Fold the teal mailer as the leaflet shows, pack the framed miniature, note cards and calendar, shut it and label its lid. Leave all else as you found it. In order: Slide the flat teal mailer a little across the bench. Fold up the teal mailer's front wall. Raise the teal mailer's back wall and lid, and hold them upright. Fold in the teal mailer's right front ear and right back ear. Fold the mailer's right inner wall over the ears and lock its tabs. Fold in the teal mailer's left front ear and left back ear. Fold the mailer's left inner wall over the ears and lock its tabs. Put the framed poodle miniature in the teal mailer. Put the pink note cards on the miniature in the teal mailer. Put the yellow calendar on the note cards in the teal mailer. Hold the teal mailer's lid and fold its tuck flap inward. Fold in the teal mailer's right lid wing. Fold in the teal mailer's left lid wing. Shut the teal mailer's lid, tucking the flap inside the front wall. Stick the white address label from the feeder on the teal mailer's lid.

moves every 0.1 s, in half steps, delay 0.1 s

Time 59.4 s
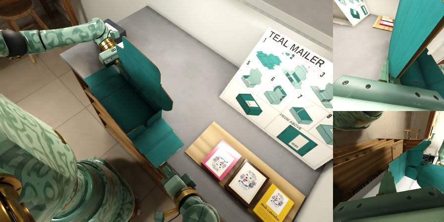C561 R507665286463562569443426536000e489614189 L473656371558543431424500435003e376622377

R495534509500500502500
R489558515502500502500
R482544524
R477510530500500500500
R478470526498500498500
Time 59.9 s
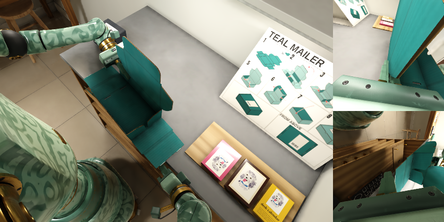C561 R504673290462561569444425535000e486619194 L473656371558543431424499435003e376622377

R486440519496502496500e515482489
R490428523493502495500e525478492
R491428535491502495510e537480505
R494432549493502495507e544490522
R495438557496502496519e543502536
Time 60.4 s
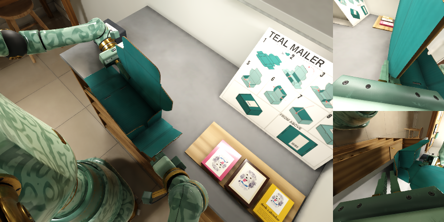C561 R500657297466567566441430540006e491615193 L473656370559543431424500435003e376622377

R490450563e536514549
R480464566500500500540e523524556 L501512494500504502500
R471480557500500500524
R466494549502500500500
R464502543506500495500
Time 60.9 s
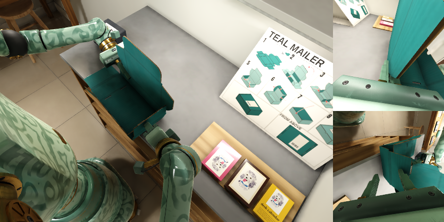C561 R495647313468568565440432542053e499619205 L473656371558543431424499435003e377622377

R464506541507500491500
R465512537509500487500
R467520535510502481507e448540523
R472528527508506473500e435540518
R480532518503510466496
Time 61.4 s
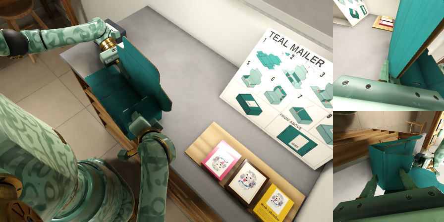C561 R486650323477567571432437538060e492628214 L473656371558543431423499436003e377622377

R487532507499514462500
R492528499496518460494
R496526496496520460500
R496526496497520462495
R497526494495522462500
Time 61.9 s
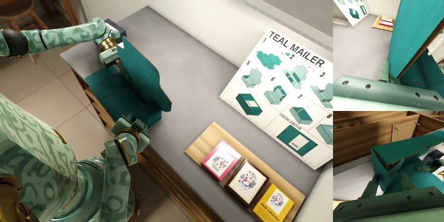C561 R483656324513569571421464549049e472636215 L473656371558543431423500436003e377622377

R497528494493524464504
R503526492491526467500
R507524491489528471500
R514518499488524479500
R521514506487520485500
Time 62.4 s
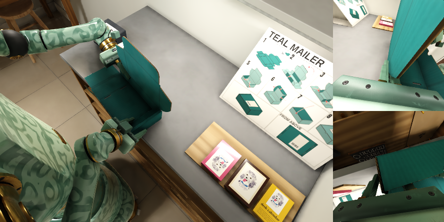C561 R483662323549564559428491569053e450638218 L473656370558543431423500436003e377622377

R527510512489514491500
R527504514492510497495
R523498508489506507500
R516496503483502518500e494504543
R508496501487500513500e512506527
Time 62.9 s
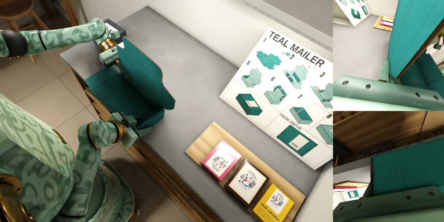C561 R489663326553571546435500576048e444640231 L473656371559543432425500434003e376622376

Re533506505
R506500499498500504494e532504501
R516504505493500509500e512502523
R525510508489500513485
R525508508491500511500
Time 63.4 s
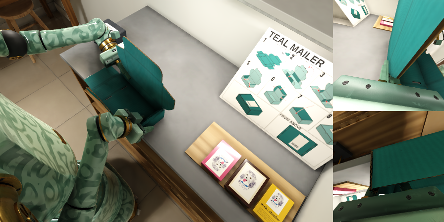C561 R491663327548577542435500576030e448640234 L473656370559543432424500435003e376622377

R520502504495500507486
R514500503
R507498505500500500486
R501498506
R497496508
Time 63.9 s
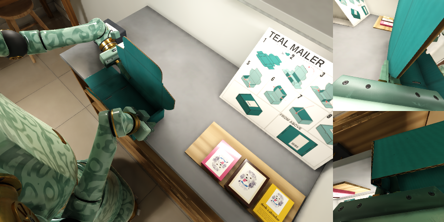C561 R495664327545580540434499575009e450641239 L473656370559543432424500435003e377622377

R497494508
R499494508
R499494508502502500500
hold
hold
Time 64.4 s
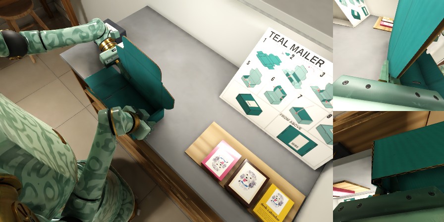C561 R495663328545580539434501575009e449641240 L473656371559542431424500435003e376622376

R499506506502502500506
R500514504
R500520504
R500524504
R500528502500502500506
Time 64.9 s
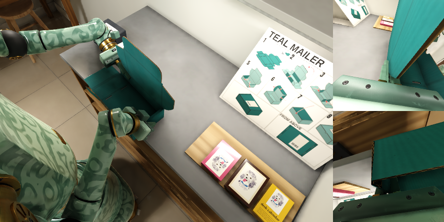C561 R495664328545580540434500575009e450641239 L473656371559543432424500435003e377622377

R500528502
R500526502
hold
hold
hold
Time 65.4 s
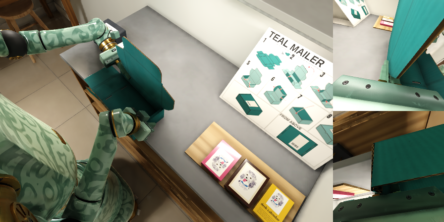C561 R495666328545580539434500575009e450641239 L473656371559543432424500435003e377622377

hold
hold
hold
hold
hold
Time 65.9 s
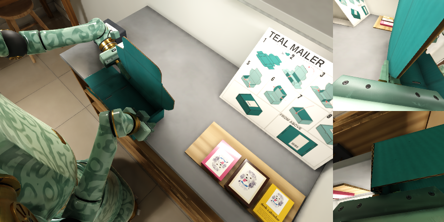C561 R495666328545580539434500575009e450641239 L473656371559543432424500435003e377622377

hold
R500524504502502500507
R500526504
hold
hold
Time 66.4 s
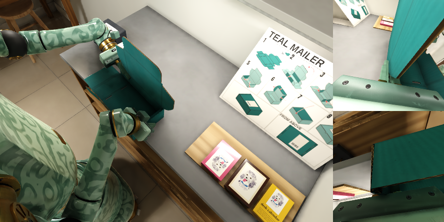C561 R495666328544581539434499575010e450641240 L473656371559543432424500435003e377622377

hold
R502520504 L500508496500502502527
R502516502 L500506496
R502510502 L500504498
R500506502 L497492506
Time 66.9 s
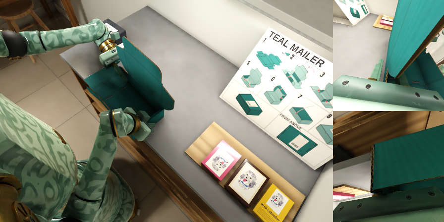C561 R495666328544581539434499575010e449641240 L473657370558544432424500435030e376622376

L475476530
L451462557
L438458566
L437462554498498500529
L437482512498486498500e419500491
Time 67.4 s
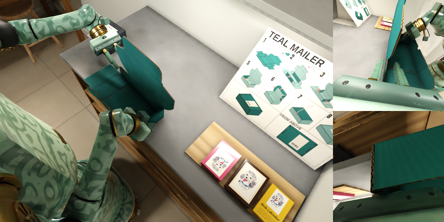C561 R495666328544581539434499575010e449641239 L462649382559544432424500435030e370617382

L433504470500474498540e384516460
L431512448500468498540e373510445
L433510444498468498540e378498441
L435514448498470498540e390492438
L442524455500474498540e410492436
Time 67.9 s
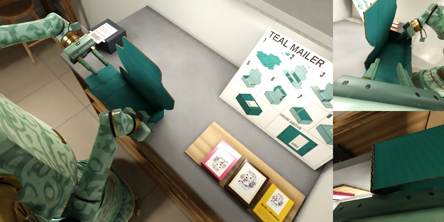C561 R495666328544581539434499575010e449641239 L444649373575543449443500418062e341617373

L466552475500484498540
L494576497498492500500
L522556522498486500500
L544520540500476500500
L556504539500476502500
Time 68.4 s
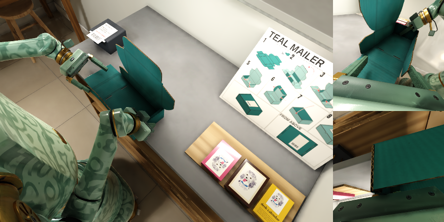C561 R495666328544581539434500576009e449641240 L441662372583542462458501409110e332621361

L561500533500484502500
L555500527500502500500
L544500516500520500500
L528500494500534500500
L511500471500542500466e550500526
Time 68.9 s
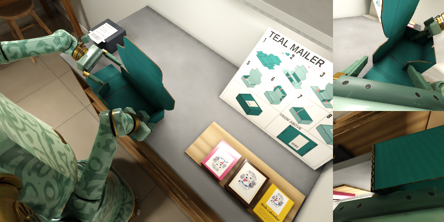C561 R495666327544581538435500576009e449641240 L455662378582542460456500410110e345625366

L494500454500542500500
L485502447500538500460
L497506446500532500489
L517508448500526500518
L532510451500516502500
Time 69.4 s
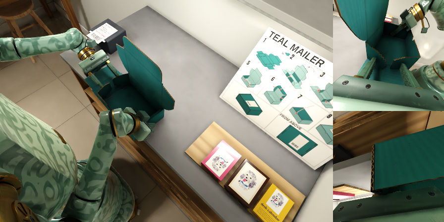C561 R495666328544581539435500576009e449641239 L454663365563542435428500430067e354624371

L536512455500506502535
L534514459
L529514467
L518508482
hold
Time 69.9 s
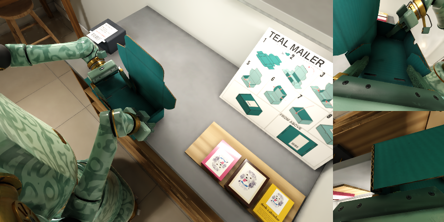C561 R495666328544581539434499575010e449641239 L462666355560542432425500434106e363628368

R502506502
L500500500
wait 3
L498500502500500500490
L482498520500500500490
L463496539500500500490
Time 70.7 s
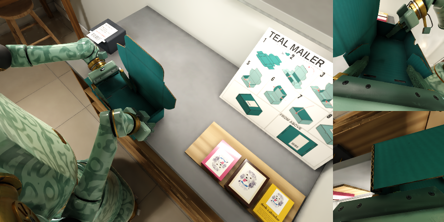C561 R495666328544581539434499575009e449641239 L463666355560542432425500434096e363628368

L456494550500500500467
L462494548e477488512
L479496530
L493498509500500500500
hold
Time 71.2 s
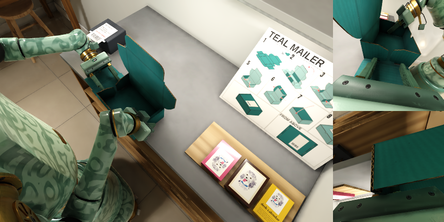C561 R495666328544581539434500575009e449641240 L453665365560542432425500434063e357625372

hold
hold
hold
hold
R502506504502498496500 L477494512521512486460
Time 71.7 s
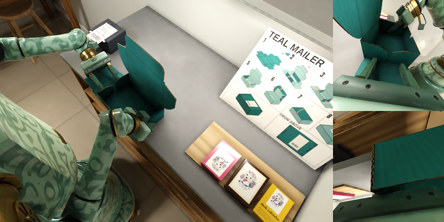C561 R495666328544581539434499576009e449641240 L453664365560542432425500434063e357625372

R503506506502494496500 L452486524542522472460
R505506508504490498500 L440484527551526467460
R505506508504490498500 L442484527551528469490
R507506507502490498500 L446484527549528469500
R507506505502490498500 L448484527549528467497e453486488
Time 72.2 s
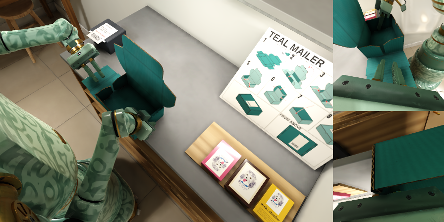C561 R495666329541581542430499571009e451641239 L440661372558553439419542459020e346621372

R507506505502490496500 L450490523549528467500e454492480
R507506505504490496500 L451500516549528469494e457494474
L457510508551528469500e461500463
L462518503551528467497e464508455
L462522499549528467500e467514449
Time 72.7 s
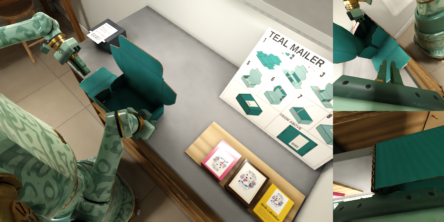C561 R496666330539581544425500566009e455641238 L427660377562561451433574508006e334618366

L462522499549528469494e471514442
L464520499551528469500
L466518501547526470500
R504506500502500498500 L480512500528516481500
hold
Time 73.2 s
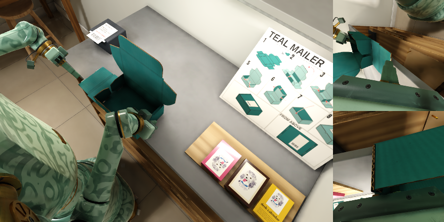C561 R496666330539581544425500566009e455641238 L417666377569562462463575555000e326622351

L502500500502500500500
hold
L502506500
L506534497
L511556493500502498500
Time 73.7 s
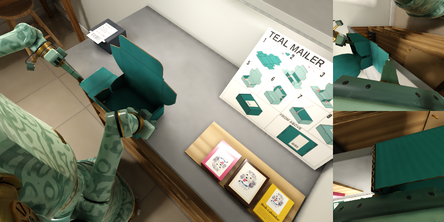C561 R496666330539581544425500566009e455641238 L417667377569562463464574557000e326622349

L521540484
L528504475500500502500e517514488
L524464478502498504500e498500498
L520438482505498506500e485488511
L525428488505498508500e490484527
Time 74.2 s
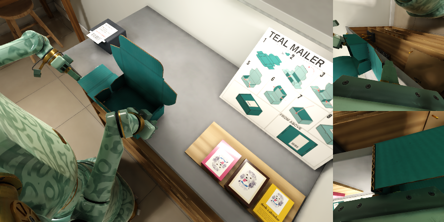C561 R496666330539581544425499566009e455641238 L422669372568563463463573558000e330626346

L537428493507498507510e505488538
L552434497505498506507e522494548
L560440501502500504514e539500553
L566452502
L572464502500500500534
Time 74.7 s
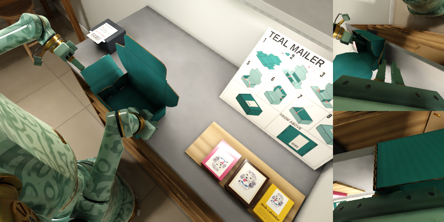C561 R496666329540581543426500568010e454641239 L434651371565569467459568560024e333624357

L568480496
L561494491500498498505
R498506502 L557500485504498496500e551526491
L555500481507500493500e549528484
L552508479509500493500e542526476
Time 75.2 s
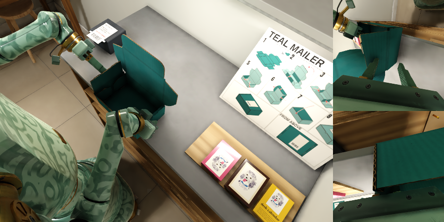C561 R496666330539581544425500567009e455641239 L452648369566568469460568561054e348628363

L548518480511498493506e537526469
L543526484516496495500e533524463
R498506502 L535532491522492500500e527524459
L522534496527488506500
L512534499531486509494
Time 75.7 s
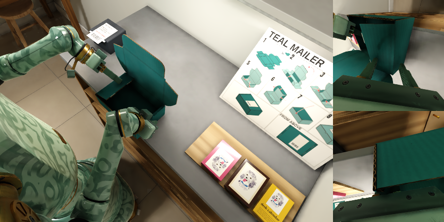C561 R496666330539581543426500567009e455641239 L463653364569570481460559570060e358634355

L504532502533484511500
L500530502531484513494
L496528500529482515500
L496526498528480518494
L494524499528480518500
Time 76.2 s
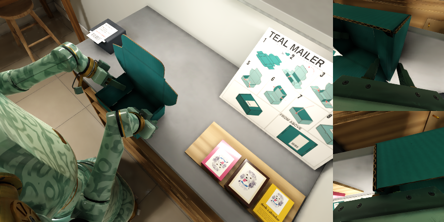C561 R496666330539581543425500566009e455641239 L463661364559579516441529575043e363639341

L492524499526480518495
L492520501526480518500
L492514501526480518484
L485508507519484514500
L481504510509490509490
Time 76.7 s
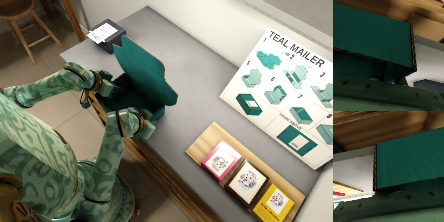C561 R496666330538581544425500566009e455641239 L461665365543580543426504567026e369641331

L483502512505494508490
L489502511505498506490
L495500509502498504490
L497498506502498504492
L498498504502500504493
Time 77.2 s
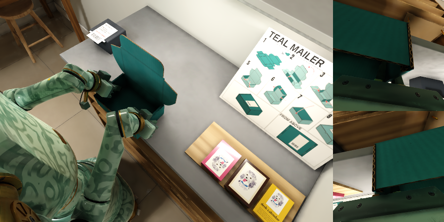C561 R496666330538581544425500566009e455641239 L459664366540580545424501566011e368641330

L500498504500500504495
L500498502500498502495
hold
hold
L500510502498498500506
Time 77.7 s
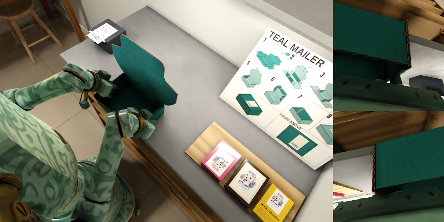C561 R496666330538581544425499566009e455641238 L459664366540580546425500566009e369641330

L500518502
L498522502
L500528502500498502506
L500530502
L500526502
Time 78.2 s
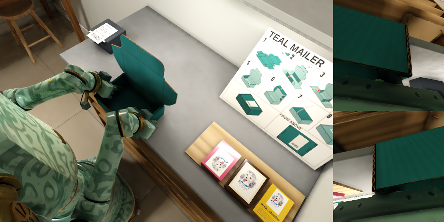C561 R496666330538581544425500566009e455641239 L459666366540580545425500566010e368641330

hold
L500522502
hold
hold
R500504500504500498525 L500516502
L500510502
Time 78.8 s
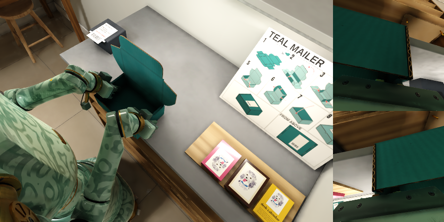C561 R496666330539581544425500566009e455641239 L459666366539581545425500566010e369641330

R500502502 L500504502
R500498500 L500500502
R500484498 L500498502
R499464494e498498502
R497442490500500500500e489498515
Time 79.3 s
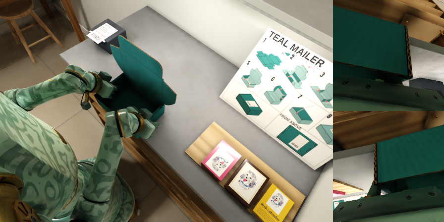C561 R496663330539580545425499566034e455641239 L459666366539580545424500566010e369641329

R497424488e480498528
R495418486498500502500e491498533
R502424482498500502512e505498536 L502500500
R537454467493500507500e513500531 L516494499500502500500
R574486447487502511517e523498528 L530488499
